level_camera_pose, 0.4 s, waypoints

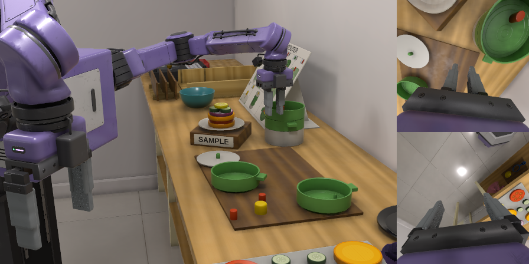R -185 294 574, 0 100 0, 40 0 92, 94. L 211 408 1447, 0 100 1, 96 -1 29, 25. Base. Camera 543, -1 31 95, 100 3 0
R454574394500600500540500592094 L553602612500600501596499529025 B500500500

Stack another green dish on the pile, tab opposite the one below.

L540610572500600500597500525025
